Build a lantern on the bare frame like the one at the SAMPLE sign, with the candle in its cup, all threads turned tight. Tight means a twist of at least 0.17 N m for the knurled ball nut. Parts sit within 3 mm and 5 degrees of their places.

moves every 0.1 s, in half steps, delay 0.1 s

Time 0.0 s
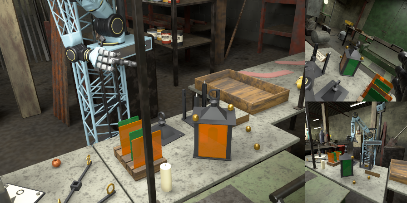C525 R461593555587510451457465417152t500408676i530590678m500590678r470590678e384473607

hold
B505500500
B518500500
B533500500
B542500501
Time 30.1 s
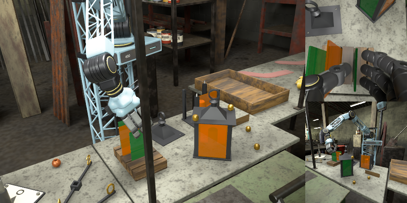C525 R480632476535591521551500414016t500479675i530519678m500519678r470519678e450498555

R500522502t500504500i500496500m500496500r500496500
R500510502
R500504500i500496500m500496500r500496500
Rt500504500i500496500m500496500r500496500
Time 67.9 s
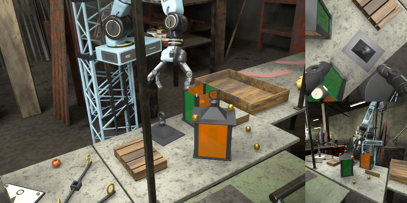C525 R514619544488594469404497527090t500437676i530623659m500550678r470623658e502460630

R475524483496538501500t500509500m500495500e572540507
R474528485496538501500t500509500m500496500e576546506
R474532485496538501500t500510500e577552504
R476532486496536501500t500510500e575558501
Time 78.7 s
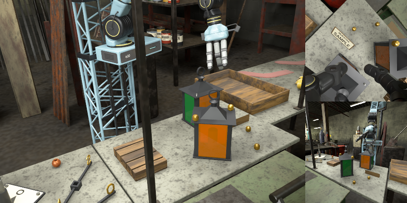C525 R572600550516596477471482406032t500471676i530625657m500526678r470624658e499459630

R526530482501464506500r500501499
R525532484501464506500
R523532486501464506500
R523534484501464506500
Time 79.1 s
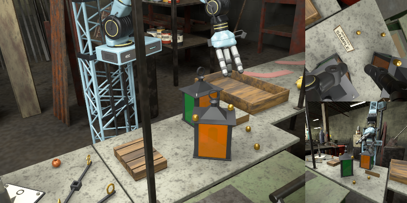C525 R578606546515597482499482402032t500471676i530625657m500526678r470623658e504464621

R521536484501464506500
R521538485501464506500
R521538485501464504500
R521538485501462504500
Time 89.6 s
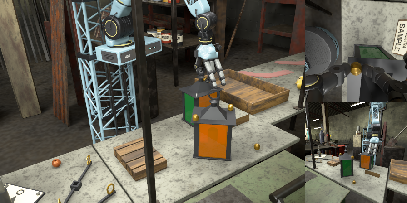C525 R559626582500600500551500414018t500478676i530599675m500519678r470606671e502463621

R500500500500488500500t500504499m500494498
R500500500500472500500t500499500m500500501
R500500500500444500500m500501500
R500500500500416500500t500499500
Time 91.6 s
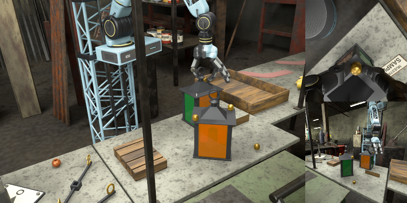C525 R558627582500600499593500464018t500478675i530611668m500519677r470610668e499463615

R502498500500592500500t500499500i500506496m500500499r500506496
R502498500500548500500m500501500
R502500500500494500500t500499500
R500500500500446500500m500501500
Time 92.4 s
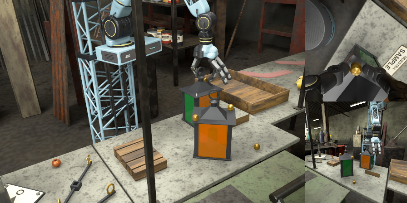C525 R559626583500600500592500461024t500475676i530614666m500522678r470613666e499463615

R500500500500398500500i500506496m500501500r500506496e471506458
R500500500500402500500t500503500i500511491m500498500r500512491
R500500498502402500500t500502500i500509493m500498500r500510492
R500500500502422500500t500501500m500501500r500506495
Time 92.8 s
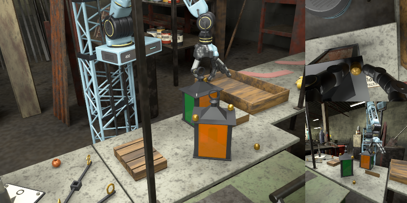C525 R559626583500600499593500537024t500475676i530619661m500522678r470619662e493464607

R500500500500482498500m500498500
R500500500500540498500t500504499i500499501m500494499r500499500
R500500502500578500500t500509497i500496503m500487496r500494505
R500500500500596500500t500513496i500492507m500482493r500493506
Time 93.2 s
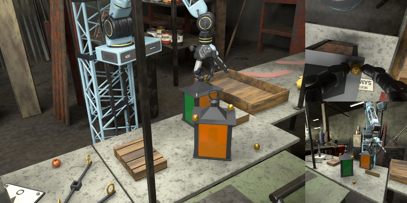C525 R559626583501600500584500554021t500476676i530625657m500520678r470624657e492465605

R500498500500604500500t500512496i500493506r500492506
R500498500500604500500i500492506r500492506
R500498500500604500500i500492506r500492506
R500498500500602500500t500509497m500487495
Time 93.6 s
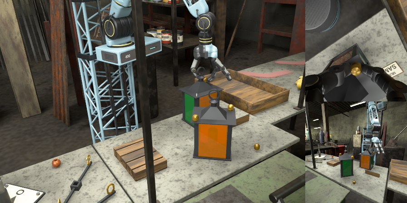C525 R559627583500600500598500481017t500478675i530616665m500519677r470615665e497464612

R500498502500598500500t500503499i500502499m500495498r500500499
R500498500500588502500t500499500i500505496m500501500r500505496
R500498500500542502500r500505496
R500500500500488500500t500499500
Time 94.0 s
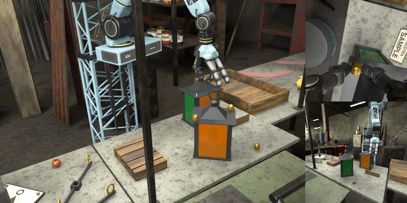C525 R558626582500600500559500420020t500477676i530614666m500520678r470612666e502463620

R500500500500440500500m500501500
R500500500500410500500t500498500m500502500
R500500500500398500500
R498500500500396500500
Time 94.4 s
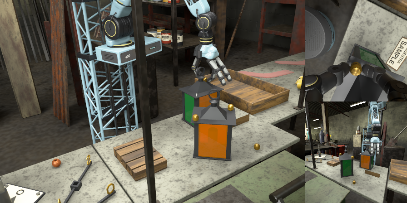C525 R559626583500600500584500445023t500475676i530617664m500522678r470615664e500463617

R498500500500398500500
R500500500500400500500i500504497r500504497
R500500498502400500500t500504500i500508493m500497500r500509493
R500500498502402500500t500501500m500498500
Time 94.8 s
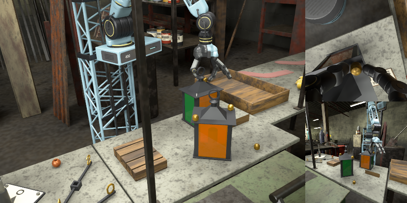C525 R559626583500600499598500521025t500474676i530618663m500523678r470616663e495464609

R500500498500428498500m500500501
R500500502500488498500t500503500
R500500502500544500500t500504499i500500501m500494498
R500500500500580500500t500509497i500494505m500486495r500495505
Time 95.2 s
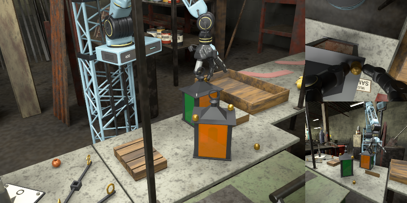C525 R559626583501600500578500562023t500476676i530624657m500522679r470624657e491465604

R500498500500598500500t500512495i500493506m500481492r500493506
R500498502500604500500i500490508m500483494r500493506
R500498502500604500500t500511496i500494505r500492506
R500498500500602500500i500496503r500492506
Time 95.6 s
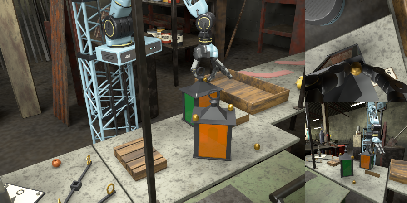C525 R559627582500600500600500499018t500478675i530614666m500519677r470618663e496464611

R500498500500602500500i500498501r500492506
R500498502500598502500i500498501m500484494r500492505
R500498502500588502500i500498501m500485494r500493504
R500498500500552500500t500510497i500495503r500495503
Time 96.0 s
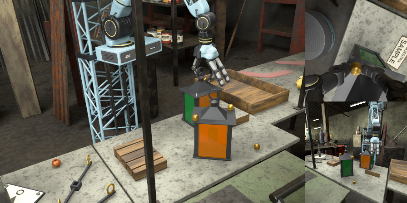C525 R558627582500600500570500429018t500478675i530609670m500519678r470609670e501463619

R500498500500516500500i500495503r500494503
Ri500495503m500486495
hold
Rt500509497i500497501r500496502
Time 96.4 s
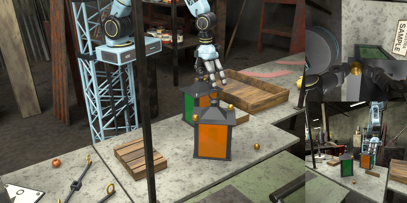C525 R558627582500600500552500415018t500478676i530604673m500519678r470601674e503463621

Rm500487495r500496502
R502498502500492500500t500505499i500501500m500493498r500498501
R500498502500478500500t500501500i500502499m500499500r500502499
R500500500500452500500t500499500m500501500
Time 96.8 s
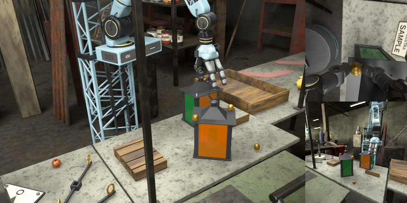C525 R559626583499600500556500417019t500478676i530603673m500520678r470597675e503463621

R500500500500420500500
R498500500500402500500t500499499m500500499
R498500500500396500500t500499499m500501499
R500500500502396500500t500498500m500502500
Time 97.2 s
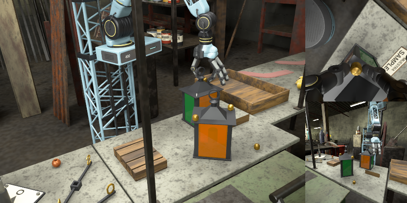C525 R558627583500600499594500465022t500476676i530603673m500522678r470599674e499463616

R500500500502400500500t500497500e470506454
R498500498500402498500t500501500i500522484m500499500r500525482
R498500498500402498500t500500501m500499500
R500500500500408500500t500505499i500514490m500492498r500517488
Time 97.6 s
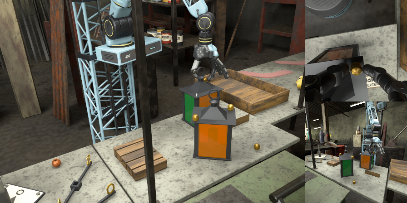C525 R558627583500600500592500540024t500475676i530614665m500523678r470612666e493464607

R500500500500460500500t500509497i500497503m500485495r500498502
R500500500500524500500t500512496i500492506m500482493r500492506
R500500500500570500500i500492507r500492506
R498498500500594500500t500511496i500492506m500482493r500492506
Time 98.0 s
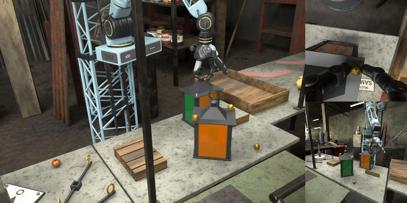C525 R559627583500600500585500552018t500478675i530616665m500519677r470616664e491465604

R498498500500602500500i500492505r500492505
R500498500500604500500i500493505r500492505
R500498502500604500500i500495503r500492505
R500498502500604500500t500510497i500495503m500483494r500492504
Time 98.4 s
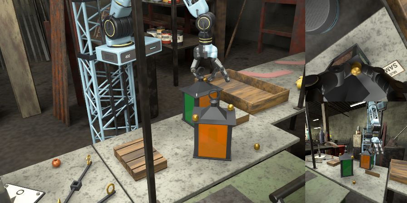C525 R559627583500600500597500477018t500478675i530608670m500519677r470607670e497464612

R500498500500600500500t500505498i500499501m500492497r500498501
R500498500500594500500t500499500i500503498m500499500r500505497
R500500500500558500500m500501500
R500500502500504500500
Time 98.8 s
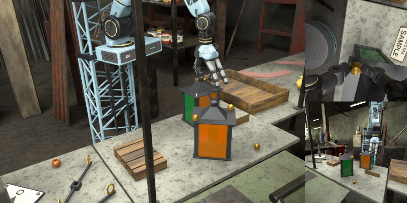C525 R559627582500600500558500419020t500477675i530606672m500520678r470605671e502463619

R498500500500454500500t500499500i500501499m500501500
R498500500500418500500i500501499
R500500500500400500500i500501499
R500500500500394500500m500500499
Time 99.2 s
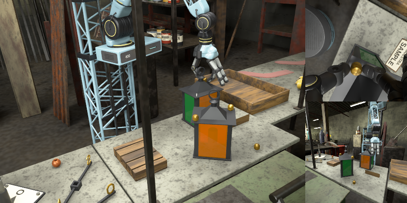C525 R558627583500600500586500448023t500476675i530599675m500522678r470608669e500463617

R500498500500396500500i500505497
R498500500500400500500i500508496
R500500500500402500500t500501501i500527480m500499501r500517488
R500500498500402500500t500504500m500501501
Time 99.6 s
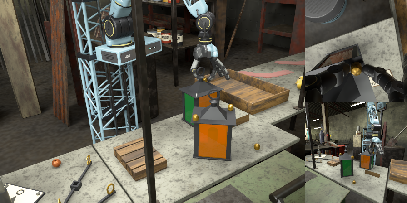C525 R558627583500600500597500524023t500476675i530602674m500522677r470609669e495464609

R500500498500412500500t500503499i500516487m500496499r500511492
R500500500500466500500t500507497i500499501m500488496r500499501
R500500500500530500500t500511496i500493505m500482493r500493506
R500500502500574500500i500492506r500492507
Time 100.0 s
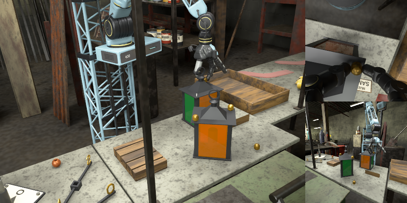C525 R558627583500600500579500561019t500478675i530620661m500520677r470622660e491465604

R500498500500594500500t500511496i500492506m500483494r500491507
R500498500500602500500i500492505r500492506
R500498500500604500500i500492505r500494504
R500498500500604500500i500492505
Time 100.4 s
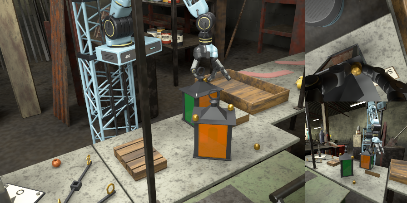C525 R558627583500600500600500495018t500479675i530609668m500520677r470611668e496464610

R500498500500602500500t500510497i500493504m500485495r500498501
R500498500500600500500t500504499i500499500m500493498r500501500
R500498500500594500500t500500499i500505497m500501500r500502499
R500500500500552500500t500499500
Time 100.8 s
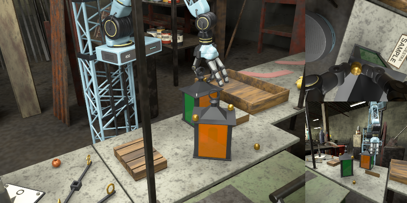C525 R558627583500600500568500426019t500478675i530604671m500520678r470609669e501463618

R500500500498498500500
R500500500498450500500t500499500m500501500
R500500500500414500500
R498500500500398500500
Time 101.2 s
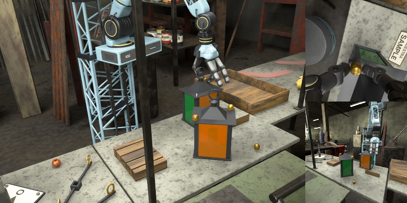C525 R559627583500600499575499434023t500476675i530609669m500522678r470611669e501463619

R498500500500396500500
R500498500500398500500
R500500500500400500500
R498500500500400500500t500502500i500516488m500498500r500514488
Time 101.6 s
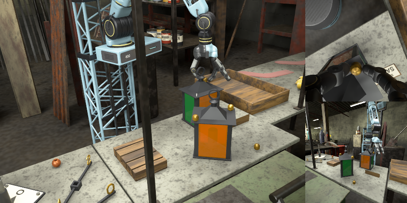C525 R559626583500600499600500507023t500476675i530609669m500522678r470610669e496463612

R500500498500400500500t500501500
R500500498500416500500t500505498i500508494m500491497r500510492
R500500500500474500500t500509497i500495504m500485494r500502499
R500500502500536500500t500511496i500492506m500483493r500496503
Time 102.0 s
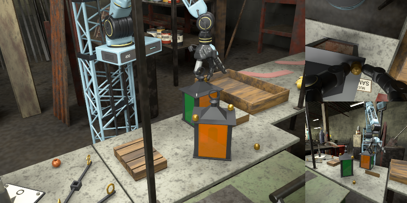C525 R559627582501600500575500566020t500477675i530622659m500521677r470620662e491465604

R500500502500576500500i500492506m500483494r500492506
R500498500502596500500i500492505r500492506
R500498500500604500500i500492505r500492505
R500498502500604500500i500492505r500492505
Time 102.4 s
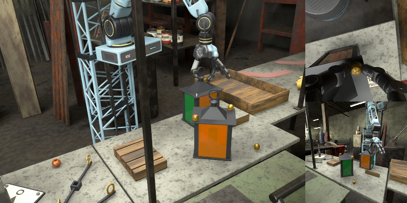C525 R559627582500600500599500513018t500478675i530611667m500519677r470612667e494464609

R500498502500604500500t500510497i500492504r500493504
R500500500500604500500i500493504r500493504
R500498502500600500500i500494504r500494503
R500498502500592500500i500495503r500495503
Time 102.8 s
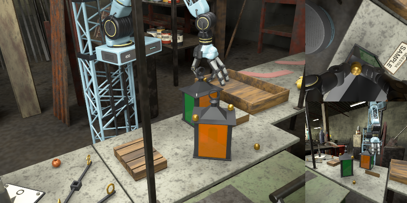C525 R558627583500600500579500438018t500478675i530602672m500519677r470603673e500463617

R500500500500560502500i500494503r500495502
hold
R500498500500502500500
Rt500507498i500498501m500488496r500497501
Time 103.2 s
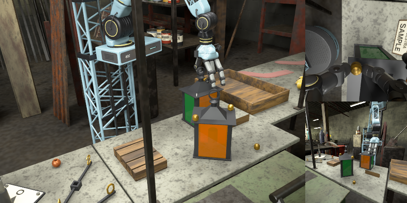C525 R558627583499600500552500414018t500478675i530596675m500519677r470597675e503463621

Rt500504499i500498501m500493498
R500500500500486500500t500502499i500499500m500497499r500499500e494500491
R500500500500470500500t500500499i500501499m500499500r500502499
R498500500500442500500t500499500m500500499
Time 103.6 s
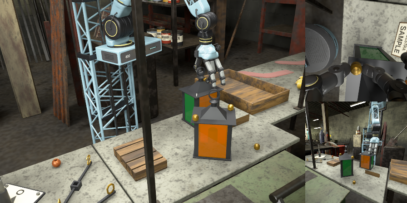C525 R558627583500600500558500419020t500477675i530594676m500520678r470594676e502463620

R500500500500414500500
R498500500500400500500t500499500m500501500
R498500500500396500500
R500500500500396500500
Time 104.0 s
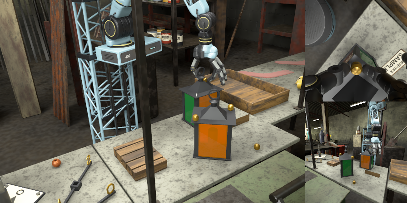C525 R558627582500600499596500471023t500476675i530596675m500522678r470596675e499463615

R500500500500396500500
R498500500502398500500t500502501i500529482m500501500r500528482
R498500500502400500500t500500501m500498499
R500500498500426500500t500504499i500517488m500492498r500517488
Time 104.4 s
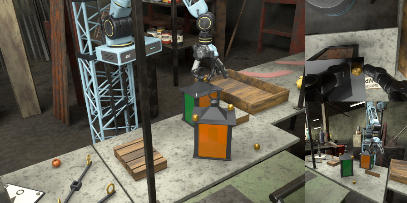C525 R558627583500600500588500547023t500476676i530613666m500523678r470612667e493464607

R500500500500488500500t500508497i500498501m500485495r500497502
R500500502500544500500t500510496i500492506m500481493r500492506
R498500500500580500500i500492506r500492506
R498500500500598500500t500510497i500492506m500482494r500492505
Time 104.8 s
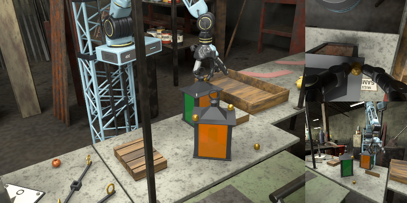C525 R558627583500600500589500546018t500478675i530616664m500520677r470615664e492465605

R500498500500606500500i500492505r500492505
R500498500500606500500i500492505r500492505
R498500500500604500500i500492505r500492505
R498500500500602500500t500508497i500495503m500487495r500495503
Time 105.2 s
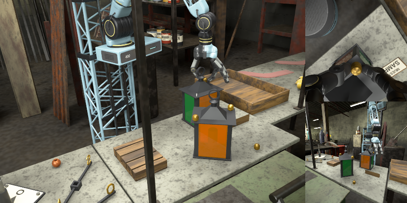C525 R558627583500600500595500470018t500478675i530606670m500519677r470606670e497464613

R498500500500598500500t500503499i500501499m500495499r500501499
R498500500500584502500t500499500i500505497m500501500r500505497
R500500500498538502500
R500500500498484500500t500499500
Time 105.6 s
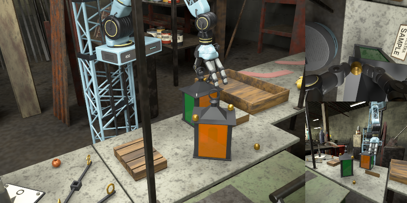C525 R558627583500600500557500418021t500477675i530607670m500521678r470606670e502463620

R498500500500436500500t500499500m500500499
R498500500500408500500t500498500m500501500
R500500500500398500500
R500498500500396500500t500499500
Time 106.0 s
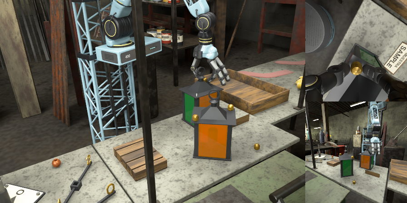C525 R558627582500600499590500456023t500476675i530608669m500522678r470607669e500463617

R500500500502396500500e470506454
R500500500502396500500i500515489r500514490
R500500498500398500500t500503500i500517487m500496500r500517487
R500500500500400500500t500501500i500512490m500497499r500513490
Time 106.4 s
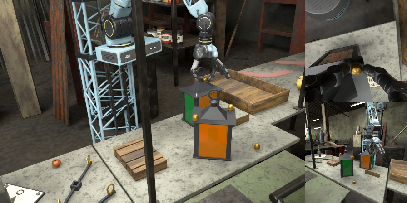C525 R558627582500600500594500533024t500475675i530616664m500523678r470615665e494464608

R500500500500436500500t500505499i500501500m500491497r500502499
R498500498500500500500t500509497i500493506m500485494r500494505
R500500502500554500500t500510496m500482493
R500500500500588500500t500510496i500492506m500481493r500492506
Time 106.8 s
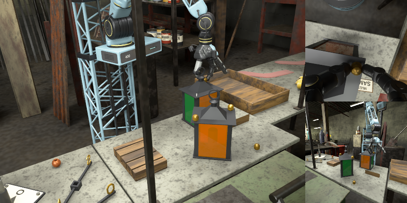C525 R558627583500600499582500557018t500479675i530619662m500520677r470619662e491465604

R498498500500602500500i500492506r500492506
R498498500500604500500t500510497i500492505r500492505
R500498500500604500500i500492505r500492505
R500498500500604500500i500492505r500492505
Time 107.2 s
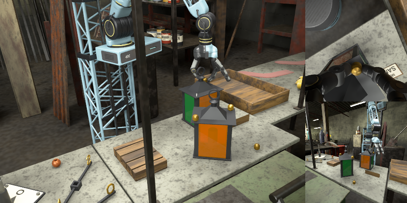C525 R558627583500600500599500485018t500479675i530609669m500520677r470609669e496464611

R500498500500602500500t500506498i500496502m500488496r500496502
R498498500498596500500t500502499i500502499m500497499r500502499
R498500500498576500500t500500499i500505497m500501500r500505497
R500500500500526500500t500500499
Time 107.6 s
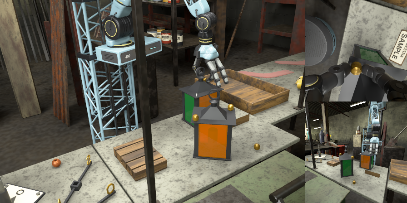C525 R558627583500600500562500422019t500478675i530606671m500521678r470606671e501463619

R500500500500474500500t500499500m500501500
R498498500500430500500
R498498500500404500500
R500500500500396500500
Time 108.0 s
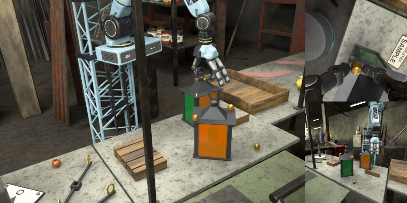C525 R558627583500600500582500442023t500477675i530609669m500522678r470609669e500463618

R500500500500396500500m500500499
R500500500500396500500
R498500500500396500500t500499501i500516488m500499500r500516488
R500500500500398500500t500503501m500497501
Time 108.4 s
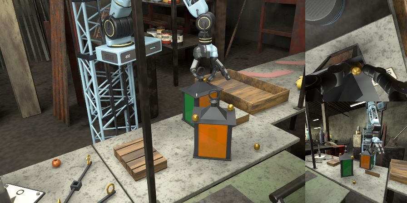C525 R558627583500600499598500518023t500476675i530610669m500523677r470610668e495464610

R500500498500402500500t500501500i500511491m500498500r500511491
R500500498502450500500t500505498i500501499m500492497r500499501
R500500500502514500500t500509496i500495504m500485494r500493506
R500500502500562500500t500510496i500492506m500483493r500492506
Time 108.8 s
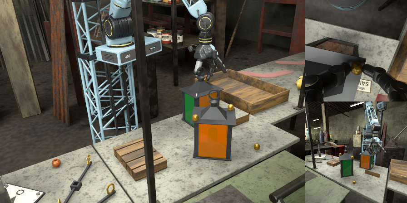C525 R558627582500600500577500563020t500478675i530623659m500521677r470622659e491465603

R500498502500590500500t500511497i500492506m500483494r500492506
R500498500500602500500i500492506r500492506
R500498500500604500500i500492505r500492505
R500498500498604500500i500492505m500483494r500492505
